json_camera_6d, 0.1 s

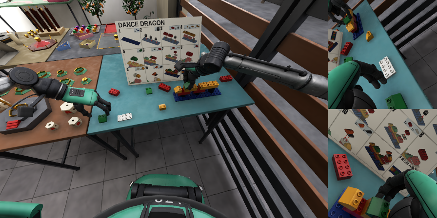R 118 -119 529, 1 56 83, -17 -81 56, 26, tips 15 25 124, 23 66 125, 6 66 125, -10 43 56, -22 42 51. L -281 19 469, 1 57 82, -97 20 -13, 57, tips 15 -10 125, 24 -83 126, 7 -82 125, -10 -40 66, -22 -39 60. Base. Head 3 44. Camera 1224, -1 -57 -82
{"right": {"position": [0.118, -0.119, 0.529], "rotation": [-0.985, 0.147, -0.091, -0.173, -0.812, 0.557], "gripper": 0.026, "thumb": [0.015, 0.025, 0.124], "index": [0.023, 0.066, 0.125], "middle": [0.006, 0.066, 0.125], "ring": [-0.010, 0.043, 0.056], "little": [-0.022, 0.042, 0.051]}, "left": {"position": [-0.281, 0.019, 0.469], "rotation": [0.238, 0.795, -0.557, -0.971, 0.201, -0.129], "gripper": 0.057, "thumb": [0.015, -0.010, 0.125], "index": [0.024, -0.083, 0.126], "middle": [0.007, -0.082, 0.125], "ring": [-0.010, -0.040, 0.066], "little": [-0.022, -0.039, 0.060]}, "base": [0.000, 0.000, 0.000], "head": [0.052, 0.768]}

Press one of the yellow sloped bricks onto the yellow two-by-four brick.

{"right": {"position": [0.118, -0.117, 0.532], "rotation": [-0.985, 0.147, -0.089, -0.172, -0.808, 0.564], "gripper": 0.027, "thumb": [0.015, 0.024, 0.124], "index": [0.023, 0.067, 0.125], "middle": [0.006, 0.067, 0.125], "ring": [-0.010, 0.044, 0.055], "little": [-0.021, 0.041, 0.051]}, "left": {"position": [-0.281, 0.029, 0.487], "rotation": [0.238, 0.795, -0.558, -0.971, 0.199, -0.132], "gripper": 0.049, "thumb": [0.015, -0.014, 0.125], "index": [0.024, -0.078, 0.126], "middle": [0.007, -0.077, 0.125], "ring": [-0.010, -0.040, 0.065], "little": [-0.021, -0.039, 0.060]}, "base": [0.000, 0.000, 0.000], "head": [0.052, 0.767]}
